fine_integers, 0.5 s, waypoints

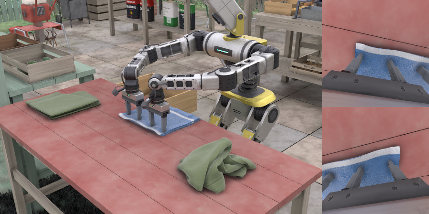R 552 -141 819, -1 1 -100, 5 -100 -1, 70. L 543 33 820, 1 1 -100, 5 -100 -1, 70. Base. Camera 1484 1305 1609, -55 -73 -40, -79 61 -3
55177,-14105,81907,-31343,-806,98,6972,54265,3334,81959,-31320,-737,-99,6989,0,0,0

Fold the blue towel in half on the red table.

57611,-14005,81699,-31331,-800,70,6973,56716,3490,81762,-31349,-755,-76,6992,63,0,0
